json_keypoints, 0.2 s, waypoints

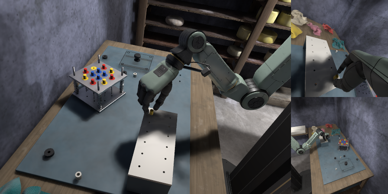R 554 171 1020, 5 6 -100, 71 70 8, 11, tips 19 35 149, 21 77 151, 8 52 90, -13 48 80. Base. Camera 547 664 1493, 5 -75 -66, -98 -17 12
{"arm": {"points": [547.7, 164.2, 1139.3, 542.9, 160.4, 1018.5, 564.6, 181.9, 1020.8], "thumb": [19.4, 34.9, 148.8], "index": [20.7, 76.9, 150.6], "middle": [8.2, 52.3, 89.8], "ring": [-13.3, 48.4, 79.7]}, "base": [0.0, 0.0, 0.000]}

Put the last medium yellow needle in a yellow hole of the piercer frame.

{"arm": {"points": [547.2, 163.3, 1134.0, 542.8, 159.5, 1013.2, 564.3, 180.9, 1015.6], "thumb": [19.5, 34.8, 148.8], "index": [20.6, 77.2, 150.6], "ring": [-13.3, 48.4, 79.8]}}
